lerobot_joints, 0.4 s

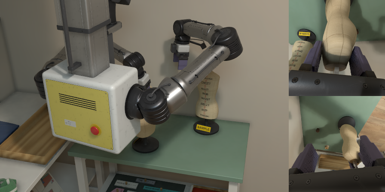R joints 117 29 -110 92 119 -81 -70, 539 -119 409, -6 8 -99, -81 -59 0, 86. L joints 102 18 -98 128 80 -85 104, 375 2 312, 29 -1 -96, 11 99 2, 56. Torso joints 443. Base. Camera -1025 -772 1126, 78 42 -46, 46 -89 -4
{"right_j1.pos": 117.1, "right_j2.pos": 29.1, "right_j3.pos": -110.4, "right_j4.pos": 91.8, "right_j5.pos": 118.9, "right_j6.pos": -81.2, "right_j7.pos": -69.9, "right_grip.pos": 91, "left_j1.pos": 102.0, "left_j2.pos": 17.5, "left_j3.pos": -98.0, "left_j4.pos": 127.9, "left_j5.pos": 80.2, "left_j6.pos": -85.0, "left_j7.pos": 104.3, "left_grip.pos": 60, "t1.pos": 442.5, "forward.pos": 0.0, "left.pos": 0.0, "turn_left.pos": 0.0}

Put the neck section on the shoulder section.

{"right_j1.pos": 117.1, "right_j2.pos": 29.1, "right_j3.pos": -110.4, "right_j4.pos": 91.8, "right_j5.pos": 118.8, "right_j6.pos": -81.1, "right_j7.pos": -69.8, "right_grip.pos": 91, "left_j1.pos": 101.8, "left_j2.pos": 17.5, "left_j3.pos": -98.1, "left_j4.pos": 127.8, "left_j5.pos": 80.1, "left_j6.pos": -84.9, "left_j7.pos": 104.5, "left_grip.pos": 82, "t1.pos": 442.4, "forward.pos": 0.1, "left.pos": 0.0, "turn_left.pos": 0.0}
